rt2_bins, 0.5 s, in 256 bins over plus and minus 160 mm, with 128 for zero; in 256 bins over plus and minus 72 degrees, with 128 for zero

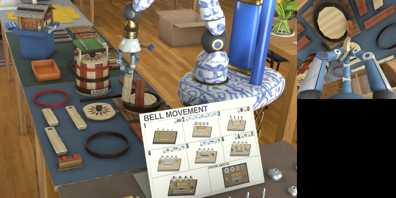R 318 -238 204, 4 0 -100, 98 17 4, 7, tips 0 -15 146, 8 5 144, -8 5 144. Base. Camera 1390 1041 899, -61 -65 -44, -74 67 4

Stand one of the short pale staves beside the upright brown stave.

0 129 130 126 128 137 130 255 128 128 128 128 128 128 128 128 128 128 128 128
